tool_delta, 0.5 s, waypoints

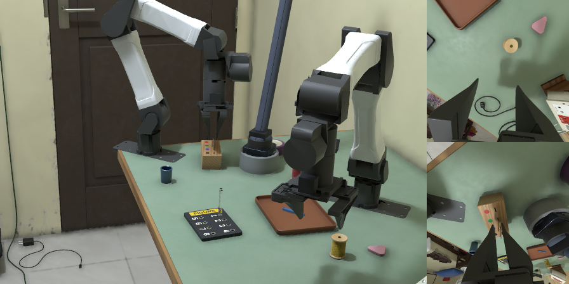R 17 600 1602, 1 96 -27, 100 0 4, 15. L 217 558 1071, 1 100 -2, 87 -2 -49, 75. Camera 668, 1 36 93, 100 -3 0

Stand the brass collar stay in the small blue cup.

R501500502500500500493
